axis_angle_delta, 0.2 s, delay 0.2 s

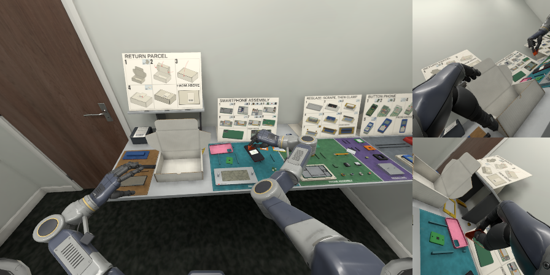R 650 -239 166, 44 42 -80, 33 75 58, 0, tips 16 41 123, 18 50 125, 6 45 63, -10 43 56, -22 41 51. L 429 281 175, 64 -51 -57, -45 35 -82, 96, tips 15 12 123, 21 -106 124, 4 -106 125, -13 -107 122, -28 -104 102. Base. Head 0 40. Camera 119 -1 663, 76 0 -65, 0 -100 0

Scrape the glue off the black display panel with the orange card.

right position: 0.0 0.1 0.0; gripper: 0.1; thumb: 0.5 1.8 -0.8; index: 0.2 -2.0 -0.9; middle: 0.0 0.0 0.0; ring: 0.0 -0.1 0.0; little: 0.0 0.0 0.0
left position: 0.0 0.1 0.0
base: -1.5 12.4 -3.8
head: -0.1 0.0
